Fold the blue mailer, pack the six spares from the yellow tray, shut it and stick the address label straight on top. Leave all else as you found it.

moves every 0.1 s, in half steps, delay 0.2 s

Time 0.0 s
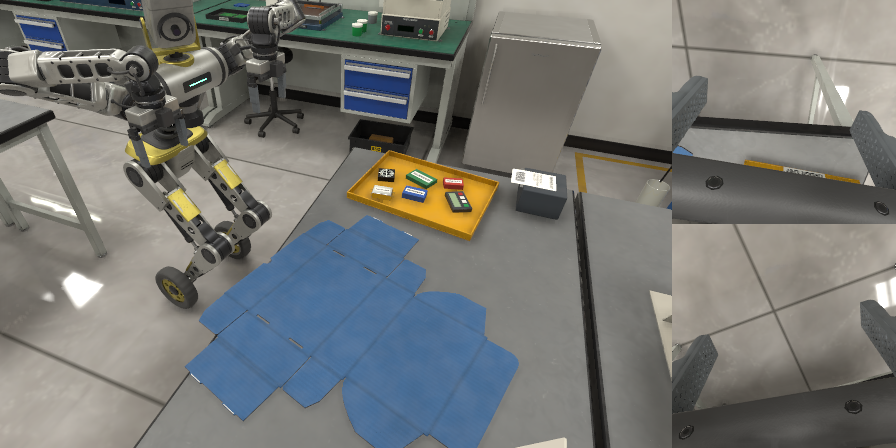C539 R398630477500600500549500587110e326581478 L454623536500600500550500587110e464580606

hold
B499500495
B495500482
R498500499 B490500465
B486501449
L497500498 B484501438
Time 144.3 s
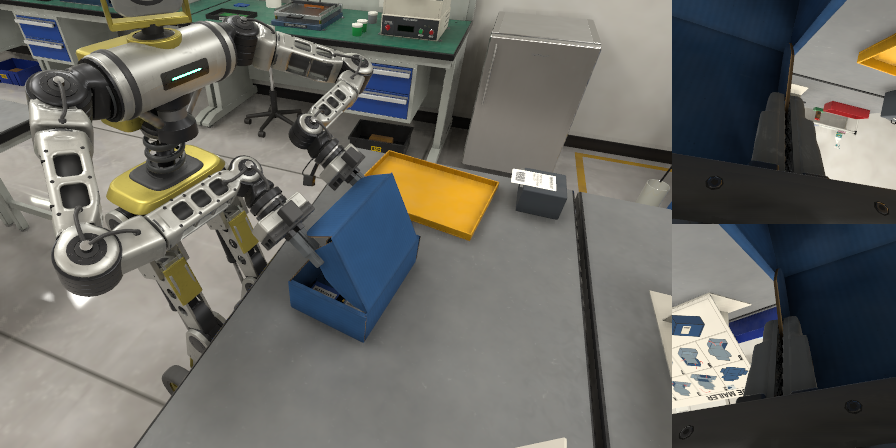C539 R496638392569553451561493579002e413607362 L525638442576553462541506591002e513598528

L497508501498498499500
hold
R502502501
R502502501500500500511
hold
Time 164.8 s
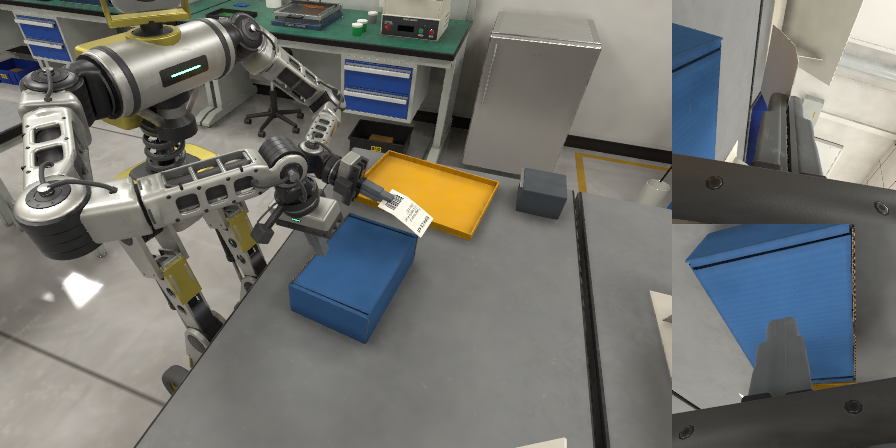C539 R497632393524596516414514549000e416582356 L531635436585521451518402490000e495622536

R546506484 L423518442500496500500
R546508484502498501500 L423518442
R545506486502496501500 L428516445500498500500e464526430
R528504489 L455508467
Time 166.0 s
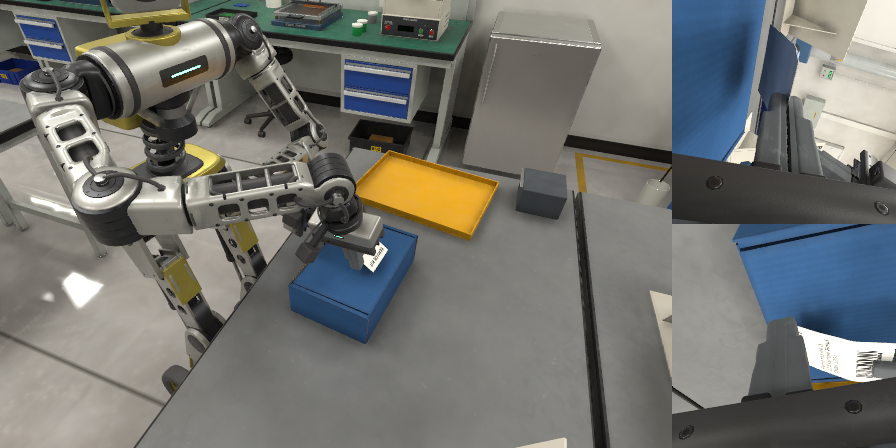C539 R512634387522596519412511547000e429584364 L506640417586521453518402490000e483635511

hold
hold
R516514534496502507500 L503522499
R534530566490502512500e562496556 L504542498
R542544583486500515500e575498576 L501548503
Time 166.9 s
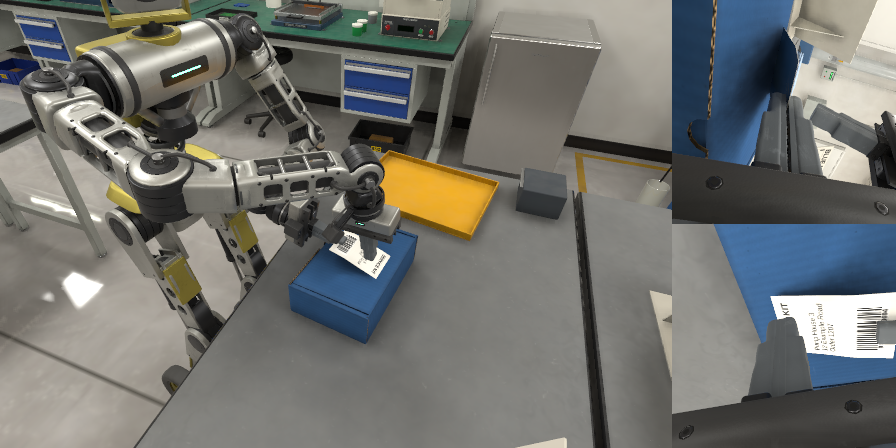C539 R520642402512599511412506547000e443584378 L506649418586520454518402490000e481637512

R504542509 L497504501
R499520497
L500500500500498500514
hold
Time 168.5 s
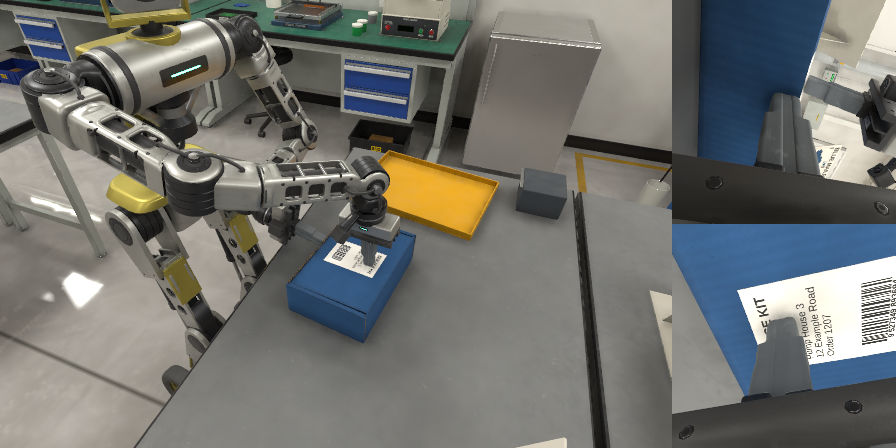C539 R518655411507600504412504547000e448590387 L496659430587520454518402490000e476639521

R445506527
R449506525
R457506523
R473506516
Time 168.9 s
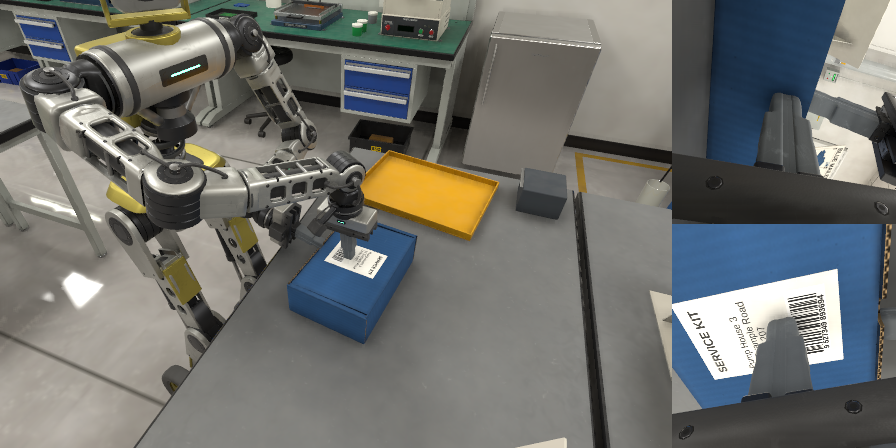C539 R508656416507600504412504547000e443590380 L496660429586521454518402490000e476639521

hold
R496504502
hold
hold
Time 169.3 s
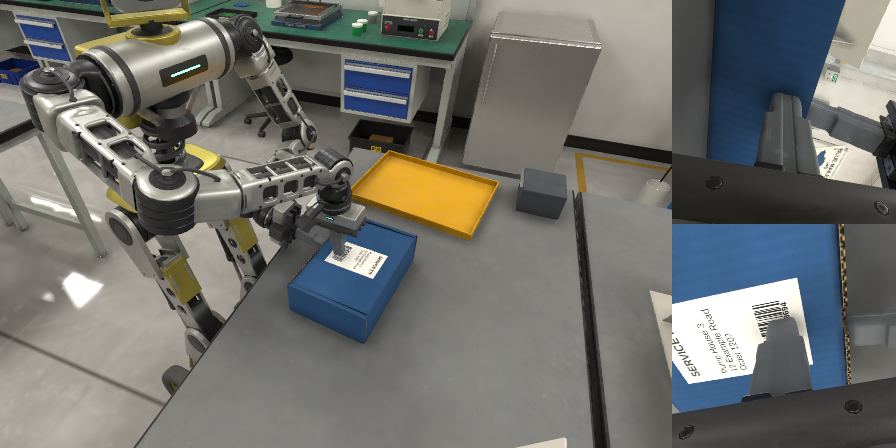C539 R504656419507600504412504547000e440590377 L496660429586521454518402490000e476639521

R500488500
R499470497 L502494501
R492442483502500497500 L494458510
R478428467504500493500 L492420521
R468432446506500490500e447466438 L511404524e530482519
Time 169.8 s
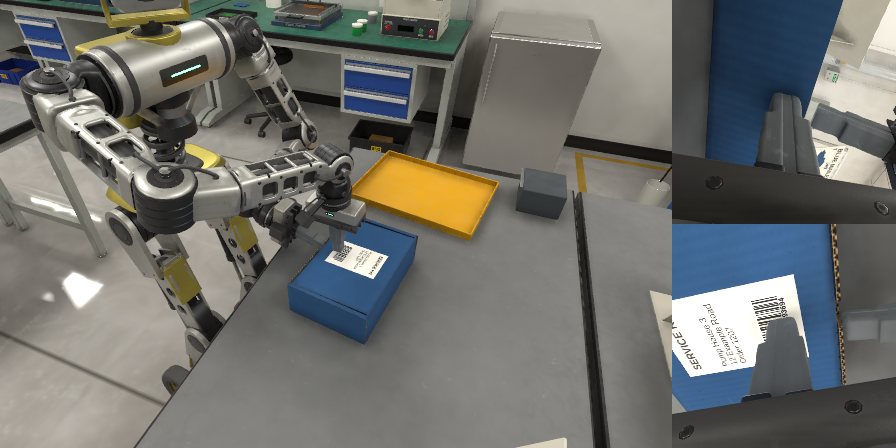C539 R503652418507600505412504547000e440589376 L496659430586521454518402490000e476639521

R462450433506500490540e435472435 L541408526500500500540e544474521
R461462423505498492540 L569424534e549464538
R459464422505498492540 L581442544e550454555
R459464422505500492511 L588450548
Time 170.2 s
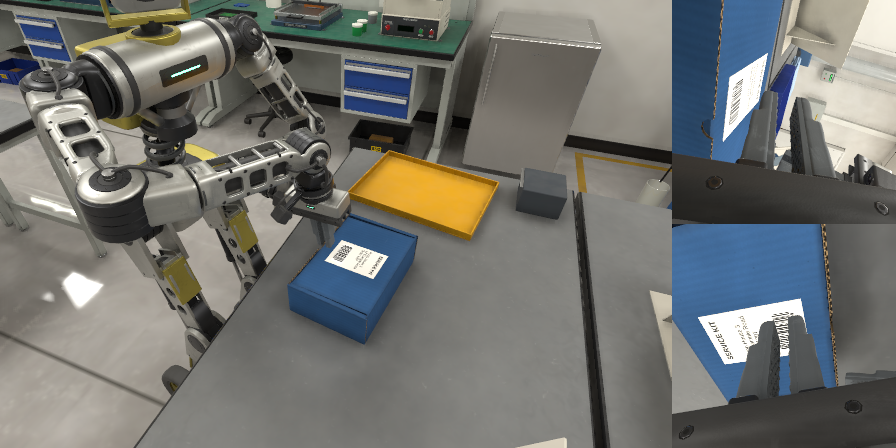C539 R496639406514599509412508547024e430583364 L501640435586522454519402490027e482636525

R457466421505500492500 L583454545
R457466421505498492500 L551470528
R460468428507498493500 L517490511
R475480453 L502500501
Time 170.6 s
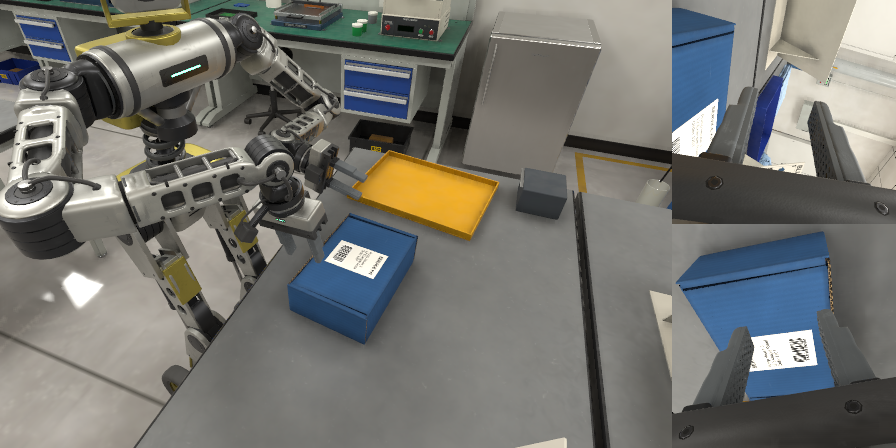C539 R487631390521597513412513547050e412580354 L518629444586521454519402490040e492625537

R492494483501500498500
hold
hold
hold
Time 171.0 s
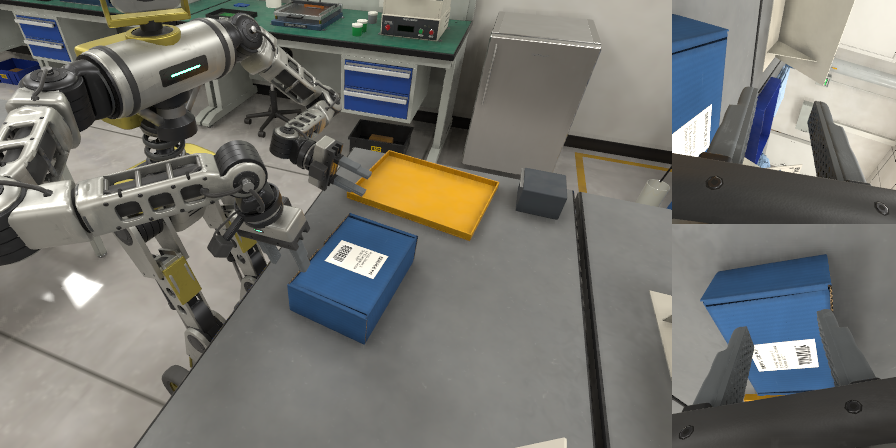C539 R483627382524596515412514546050e401579350 L519629445586521454519402490040e493624539

hold
hold
hold
hold
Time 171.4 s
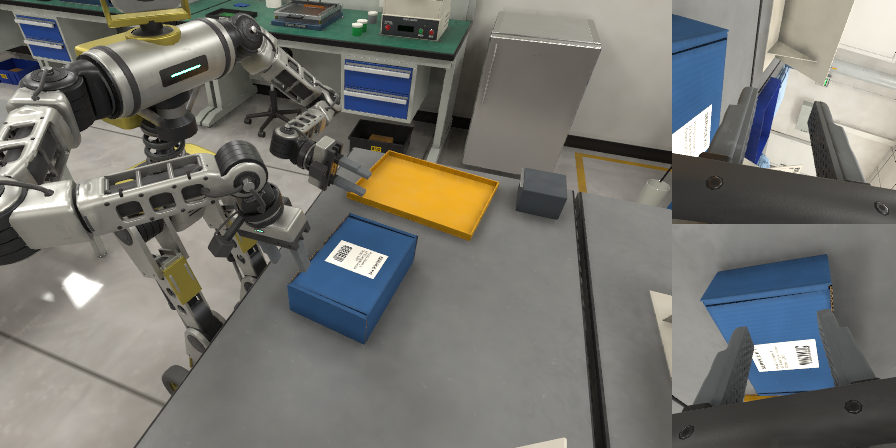C539 R483628382523596515413514546050e402579350 L519629445586521454519402490040e493624539

hold
hold
hold
hold
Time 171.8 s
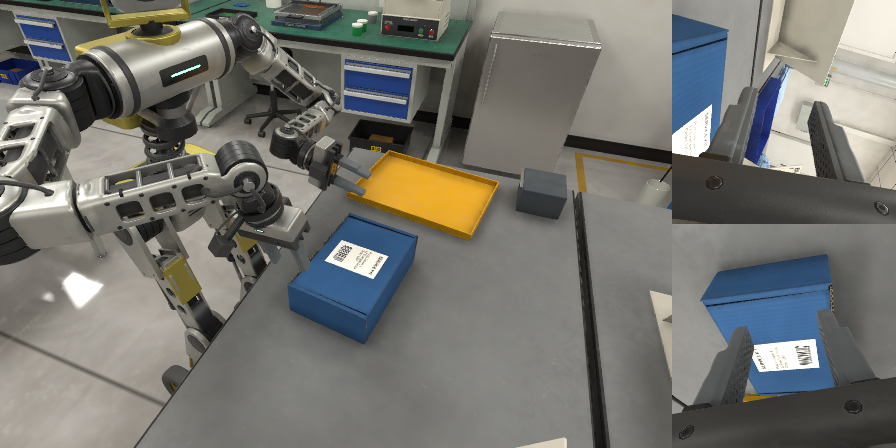C539 R483628382523596515413514546050e402579350 L519629445586521454519402490040e493624539

done
